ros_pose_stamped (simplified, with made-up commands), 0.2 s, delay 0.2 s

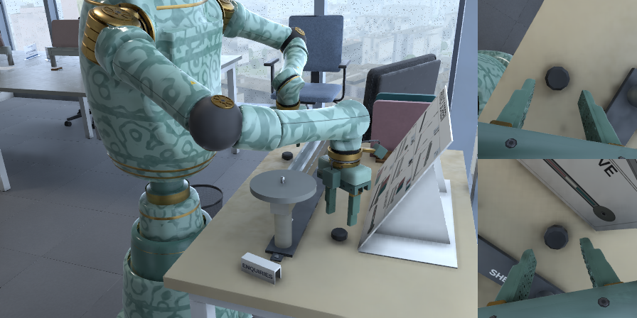R 513 -132 65, -1 0 -100, 81 -58 -1, 54. L 280 267 64, -9 29 -95, 95 31 0, 53. Base. Camera 644 -1009 559, -35 85 -38, 93 37 -4
right_pose: {position: {x: 0.5131, y: -0.1318, z: 0.0651}, orientation: {x: -0.890, y: -0.456, z: 0.004, w: 0.002}}
right_gripper: {position: 0.0536}
left_pose: {position: {x: 0.2802, y: 0.2672, z: 0.0637}, orientation: {x: -0.581, y: -0.800, z: -0.091, w: 0.125}}
left_gripper: {position: 0.0530}
base: {forward: 0.0000, left: 0.0000, turn_left: 0.000}

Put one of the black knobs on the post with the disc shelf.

right_pose: {position: {x: 0.5123, y: -0.1325, z: 0.0576}, orientation: {x: -0.890, y: -0.456, z: 0.005, w: 0.002}}
left_pose: {position: {x: 0.2802, y: 0.2671, z: 0.0636}, orientation: {x: -0.581, y: -0.800, z: -0.091, w: 0.125}}
base: {forward: 0.0000, left: 0.0001, turn_left: 0.000}
